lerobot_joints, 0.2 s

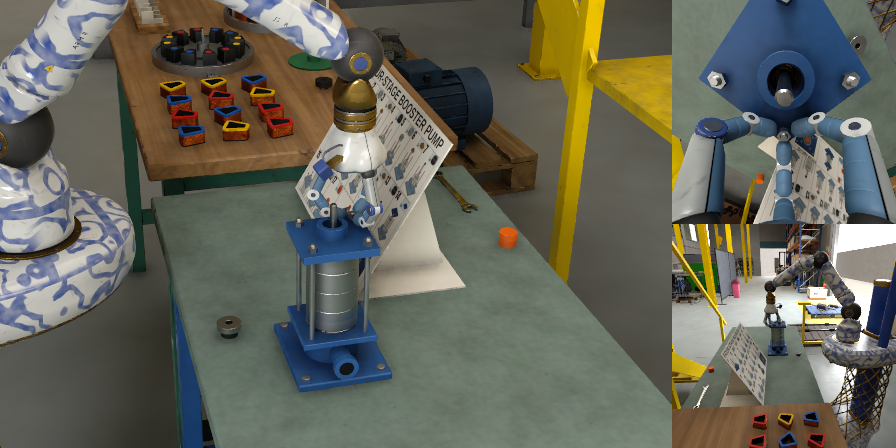R joints 48 31 21 95 -13 57 -113, 467 -262 203, 0 0 -100, 0 100 0, 19, tips 0 -17 132, 15 9 132, -15 9 132. Torso joints 570. Base. Camera -295 -1477 958, 46 76 -47, 86 -51 2
{"j1.pos": 48.4, "j2.pos": 30.6, "j3.pos": 21.3, "j4.pos": 95.2, "j5.pos": -12.9, "j6.pos": 56.6, "j7.pos": -112.8, "grip.pos": 13, "thumb_x.pos": 0.0, "thumb_y.pos": -17.4, "thumb_z.pos": 132.4, "index_x.pos": 15.2, "index_y.pos": 8.8, "index_z.pos": 132.4, "middle_x.pos": -15.0, "middle_y.pos": 8.7, "middle_z.pos": 132.3, "t1.pos": 570.3, "forward.pos": 0.0, "left.pos": 0.0, "turn_left.pos": 0.0}

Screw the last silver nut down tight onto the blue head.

{"j1.pos": 49.0, "j2.pos": 31.1, "j3.pos": 21.2, "j4.pos": 93.6, "j5.pos": -12.8, "j6.pos": 57.6, "j7.pos": -113.7, "grip.pos": 14, "thumb_x.pos": 0.0, "thumb_y.pos": -17.6, "thumb_z.pos": 132.6, "index_x.pos": 15.3, "index_y.pos": 8.9, "index_z.pos": 132.6, "middle_x.pos": -15.7, "middle_y.pos": 9.3, "middle_z.pos": 132.4, "t1.pos": 570.3, "forward.pos": 0.1, "left.pos": 0.1, "turn_left.pos": 0.0}
